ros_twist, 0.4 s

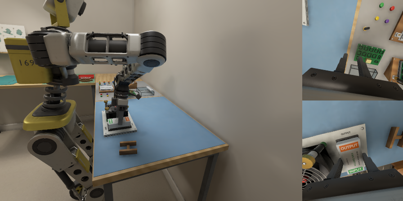R 252 -95 50, -14 -12 -98, 4 -99 11, 58. L 369 350 152, 0 0 -100, -2 100 0, 31. Base. Camera 190 -723 399, 32 88 -36, 94 -33 5

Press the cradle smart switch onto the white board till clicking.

right_twist: {linear: {x: 0.000, y: -0.001, z: -0.016}, angular: {x: 0.00, y: 0.00, z: 0.00}}
right_gripper: {position: 0.048}
left_twist: {linear: {x: 0.000, y: 0.000, z: 0.000}, angular: {x: 0.00, y: 0.00, z: 0.00}}
left_gripper: {position: 0.031}
cmd_vel: {linear: {x: 0.000, y: 0.000}, angular: {z: 0.000}}
